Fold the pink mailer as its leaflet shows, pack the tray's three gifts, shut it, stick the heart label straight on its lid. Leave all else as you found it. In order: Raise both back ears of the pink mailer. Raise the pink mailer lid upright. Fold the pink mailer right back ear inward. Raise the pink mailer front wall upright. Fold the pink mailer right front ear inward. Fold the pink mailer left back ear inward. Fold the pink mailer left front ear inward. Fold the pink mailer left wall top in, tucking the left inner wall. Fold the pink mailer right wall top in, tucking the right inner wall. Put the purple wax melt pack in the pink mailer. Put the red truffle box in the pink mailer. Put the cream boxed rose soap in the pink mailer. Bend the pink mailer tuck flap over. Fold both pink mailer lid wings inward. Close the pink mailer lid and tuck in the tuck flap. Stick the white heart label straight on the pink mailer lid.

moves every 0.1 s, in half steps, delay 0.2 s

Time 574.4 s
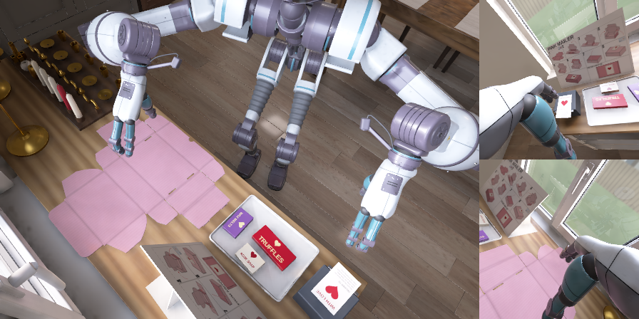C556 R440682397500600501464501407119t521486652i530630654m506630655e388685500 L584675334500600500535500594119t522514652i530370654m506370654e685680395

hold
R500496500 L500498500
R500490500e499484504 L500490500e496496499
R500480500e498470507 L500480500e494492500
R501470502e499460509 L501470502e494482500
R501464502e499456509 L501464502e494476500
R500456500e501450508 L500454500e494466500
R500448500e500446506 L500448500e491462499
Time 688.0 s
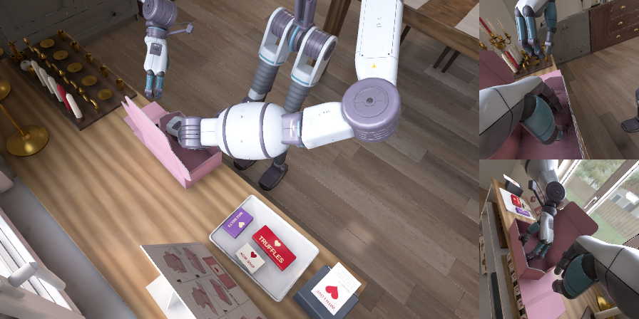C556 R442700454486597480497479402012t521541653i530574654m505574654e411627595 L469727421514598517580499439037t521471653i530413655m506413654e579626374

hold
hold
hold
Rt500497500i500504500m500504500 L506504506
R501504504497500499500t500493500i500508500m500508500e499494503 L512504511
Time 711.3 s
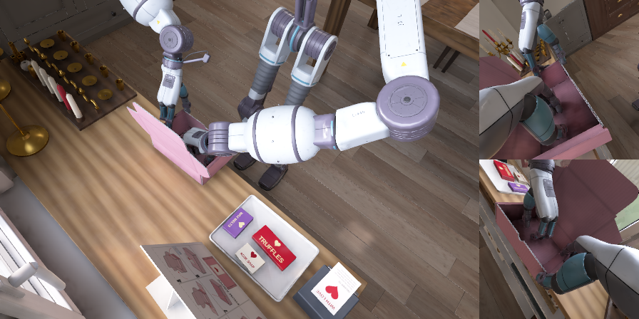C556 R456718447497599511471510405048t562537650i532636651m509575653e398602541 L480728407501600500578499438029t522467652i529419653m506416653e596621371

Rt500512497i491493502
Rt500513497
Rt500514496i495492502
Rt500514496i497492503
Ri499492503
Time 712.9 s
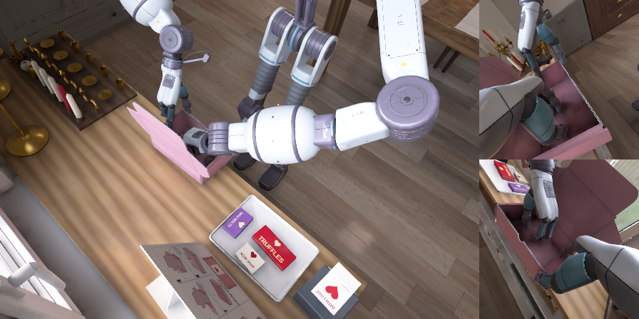C556 R456717446496599511471509405029t565537649i532630654m507543629e398602540 L480728407501600500578499438029t522467652i529419653m506416653e595621371

hold
hold
hold
R498506494511518502500
R505502490519530506500
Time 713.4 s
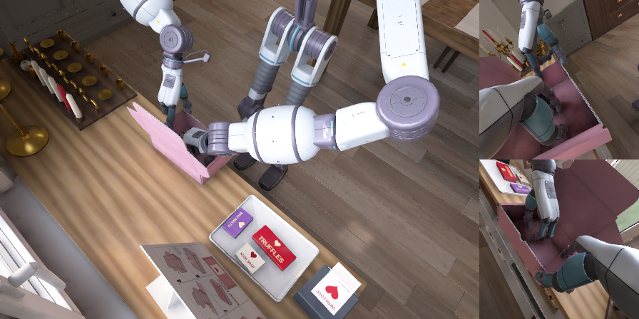C556 R456717447497599511472509404022t566539649i529631653m508534617e398602540 L480728407501600500578499438029t522466652i529419653m506416653e595621371

R511502488524536509500e518502416
R511504488524538509500e521502413
R511504490526538508500
R511504490526538508500t508509495i502498501m500499494
R509504490526538508500t509509494i503494502
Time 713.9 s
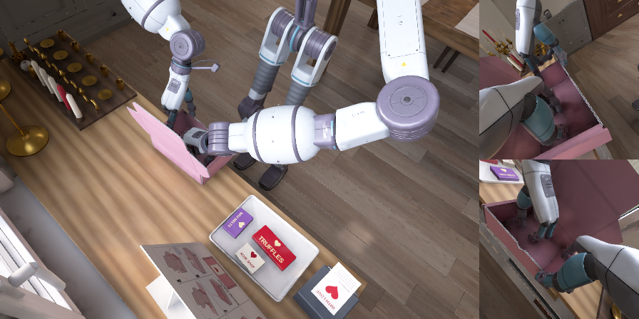C556 R460716445496597525452520414025t565538650i528632652m508534617e401602527 L480728407501600500578499438029t522466652i529419653m506416653e595621371

R508506493526536508500t510510495i503490504m500500495
R501510496519526506500t509510494m500501495
R492516501t509511494i494494502
R485522505t505510496i491494502m500501496
R481526507
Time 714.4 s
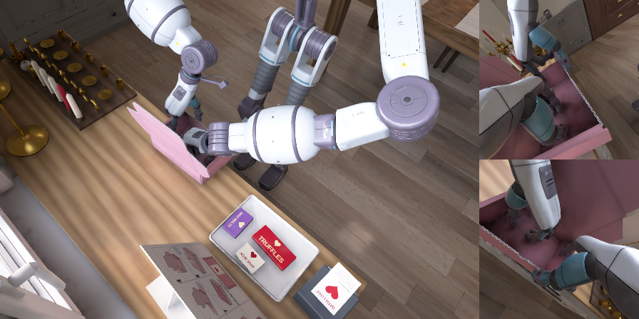C556 R464715444497591540435529430025t574537647i536632653m508533609e406604511 L480728407501600500578500438029t522466652i529419653m506416653e595621371

hold
R480520505
Rt492508501i491498501m500501496
Rt491509501
Rt490508502i491496501m500501496
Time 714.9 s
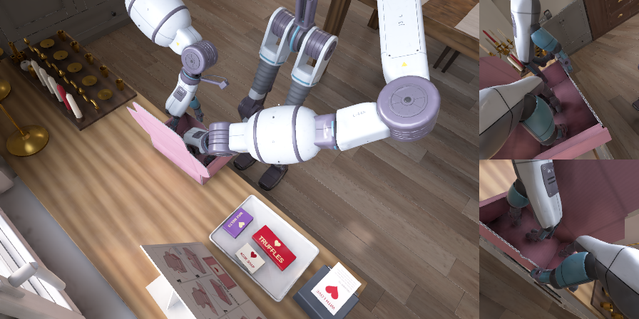C556 R464716444497592539436528428024t577538646i535631653m508534606e406605512 L480728407500600500578500438029t522466652i529419653m506416653e595622371

R479512507t492508501i491493502m500501496
R477504508t497508500i491494502m500501496e501494496
R477500508t502508498i491492503m500502496
R480496505
hold
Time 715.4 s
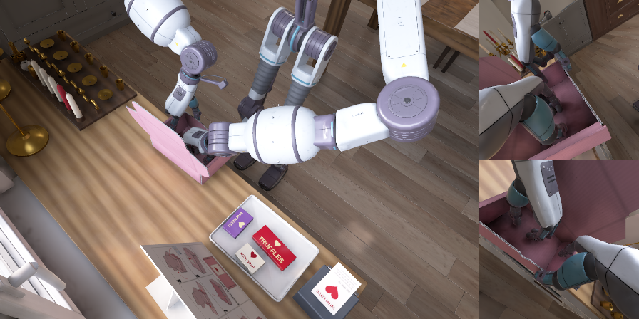C556 R464716445498592540436529429024t568539649i535631653m508536599e406605512 L480728407500600500578500438029t522465651i529417653m506415654e595622371

hold
hold
R494508496
R502512489
R509512482
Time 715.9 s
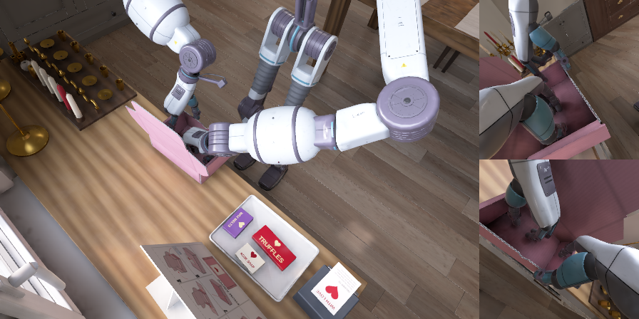C556 R463715445498591541436530429024t570539649i535630653m508537597e406603512 L480728407499600501578501438029t522464651i529416654m506414654e596622371

R512512481504508499500t504508497i495494502m500502496
R507510485511508490500t506508496i497493502
R502506489519508481500t507508495i500493502m500502496e502498495
R497502492523508475500t506508496i502497501m500502496e498496501
R498500494522506471500i504500500m500502496e498500505 L513546502
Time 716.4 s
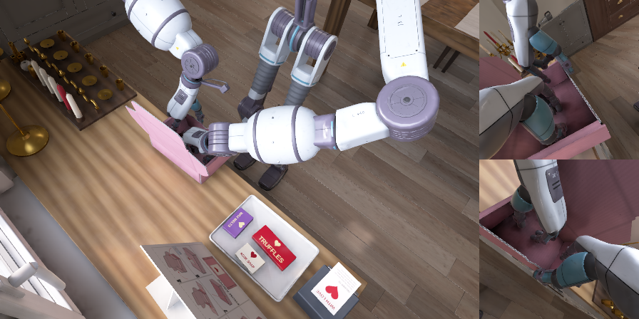C556 R467716443503589546435536433021t572540648i528624655m508539593e408605508 L480728407499600501578501438029t522464651i529417654m506414654e596622371

R498500494524506471500t501506498i505504499m500502496
R498500494523506473500
R496510495515506482500 L515550501
R495518498t496502501i495503499m500503497 L515554501
R496516499t492502503i492501499
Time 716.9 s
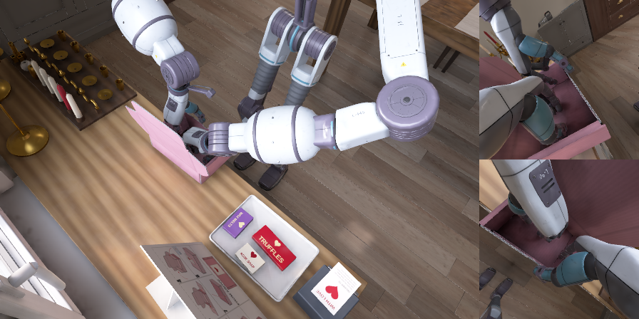C556 R468715443523576561445562444018t575545645i533625655m508542588e408606509 L480728407499600501578501438029t522464651i529417654m506414654e596622371

Rt491501503i492500499m500503497
Rt495501502i493499500m500503497
Rt502501499i497495501m500503497
Ri500493502m500503497
R490502501
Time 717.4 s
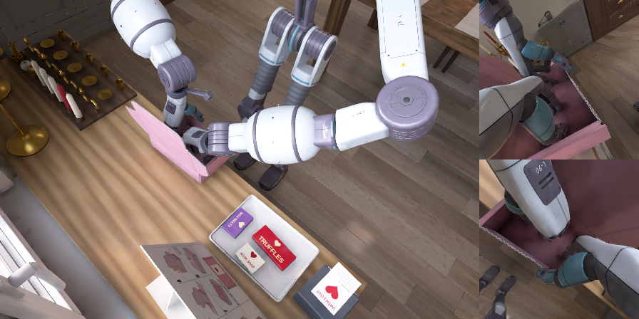C556 R468717443525575561445563445021t567545649i526625654m508546583e408608509 L480728407499600501578501438029t522464651i529417654m506414654e596622372

R485502505 L516554499
R483502506t503501499i505508498m500502499
R482502508t502501499i504511497 L518554498
R482502508503502501500t500501500i502513496
R483502506t496501502i497514495 L518554498
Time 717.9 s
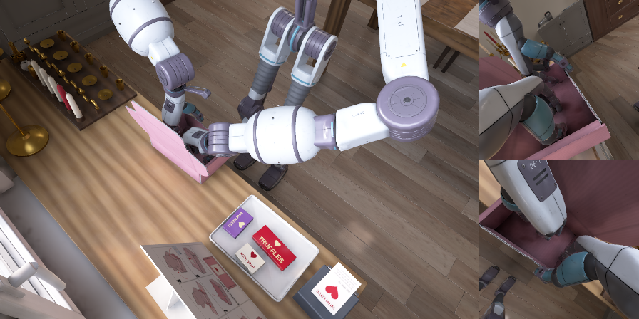C556 R467716445525575561446563444020t572545647i532621656m508550581e407607511 L480728407499600501578501438029t522464651i529416654m506414654e596622372

R484502503t494500503i492515494
R482502504t494500502i492514494 L518554498
hold
Rt498500500 L518554498t499506502i501499501
Ri492506497
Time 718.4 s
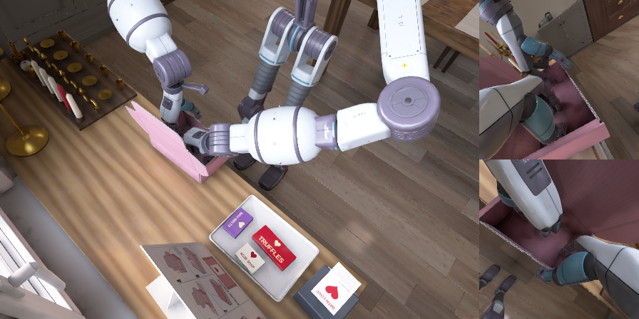C556 R466715446525575561448563443025t567545650i538632653m508550580e406606514 L480728407499600501578502438029t522463651i529415654m506413654e596622372

R496504495500500500500i491501499 L497504497500500500500
Ri491497501
Ri491496501 Lt500505501m500501500
Ri492495501
Ri492494501
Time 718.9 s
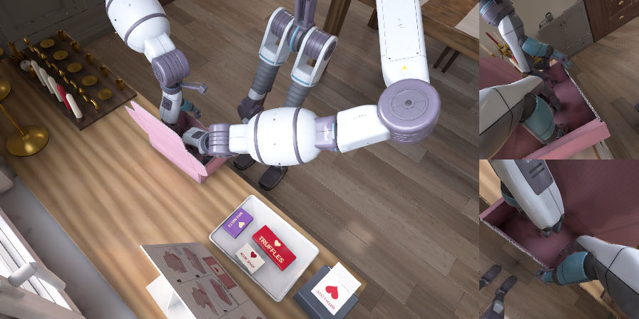C556 R465715445525576560450563441025t565545650i532631653m508550580e405607515 L479728407499600501578502438032t522466653i530414655m506413655e597623371

R501508508505504502500i492494501 L507516502
R499512509508508506500i493495501 L518542502501502497500t500503501
R496514512510510509500t501500500i495493502 L525562504e501524510
R492512513509510508500t500499500 L528562501i500499500e505526509
R488510515t499500500i495497501 L527562499504502499500t500504500e511530509
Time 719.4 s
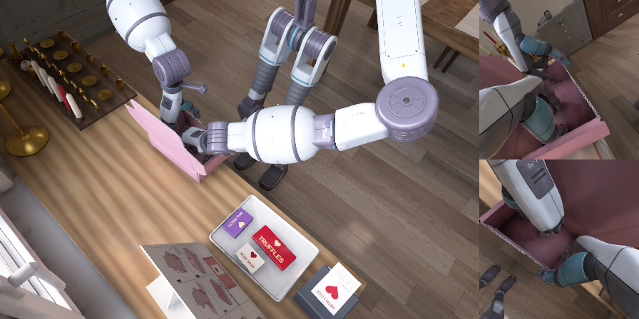C556 R465715446525575561447563443023t565545649i529627654m508550580e406606514 L479728407500600499578500438032t521466653i530415654m506414654e596622372

R486510513t499500500i493499500 L527562499
R482508515i492501499
R482506515i492503499 L528560497
R482506515i492503498
Ri492503499
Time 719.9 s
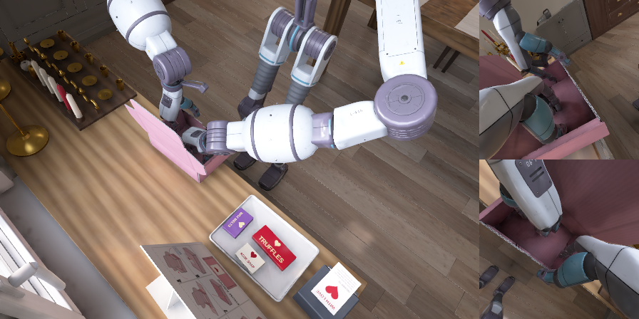C556 R465714447524576560447562443024t565545649i534629654m508550580e406606515 L479728407501600499578499438031t520466652i529414653m506414654e594621371

hold
Ri492501499
Ri491500500
R486508507i491494502
R487504506i491494502
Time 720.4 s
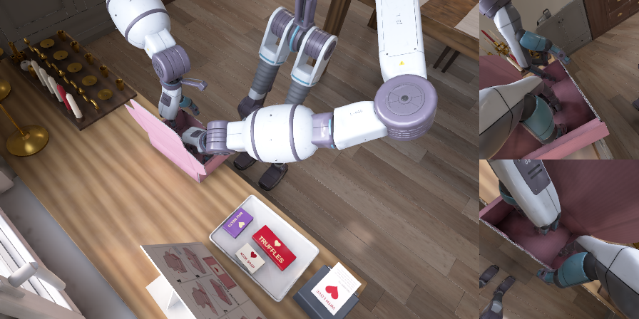C556 R464714448525576560447562442025t565545650i537631653m508550580e405605516 L479728407501600499578499438031t520466652i529414653m506414654e594621371

R487500505i491494502 L528558497
R489496504i491492502
R489494504 L528556497
R491494503
R491496503i491494502
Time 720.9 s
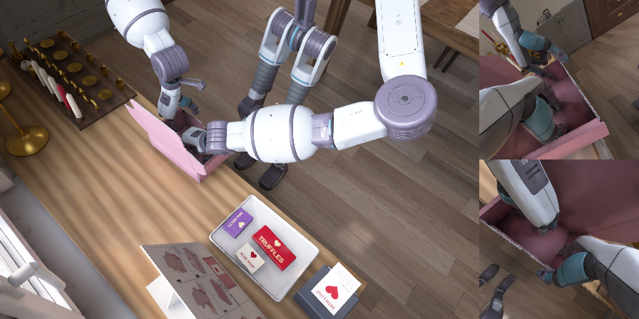C556 R464713448525575561447563443024t565545650i538630654m508550580e405605516 L479728407501600499578499438031t520466652i529414653m506414654e595621371

Ri491494502
Ri491494502 L527556497
Ri492496501
Ri492499500
R492506503i492502499
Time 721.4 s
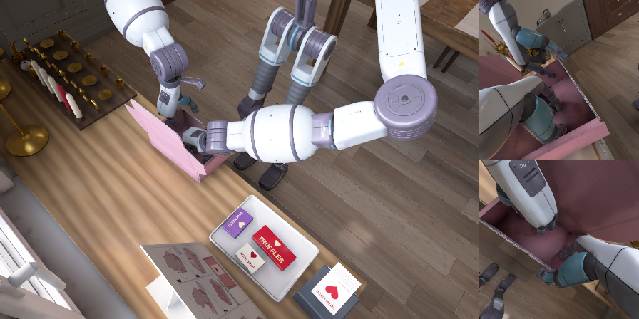C556 R464712448525575561446563444023t565545650i538626655m508550580e404604516 L479728407501600499578499438031t520466652i529414653m506414654e595621371

R494512502i492504499
R497520499i492501500
R497524499506506504500i492500500
R500528500i492504499
R500528500
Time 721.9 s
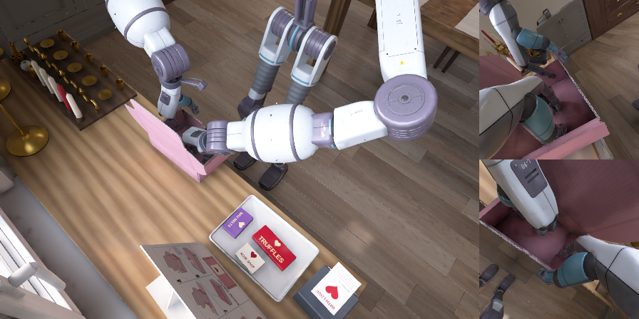C556 R464712448525576561446563444023t565545650i536626655m508550580e405605516 L479728407501600499578499438031t520466652i529414653m506414654e595621371

R500528500i492508497e507510485
R498526501507506502500i492510496e507508485
R497524499i492512495
R494520500i492512494
Ri492510495
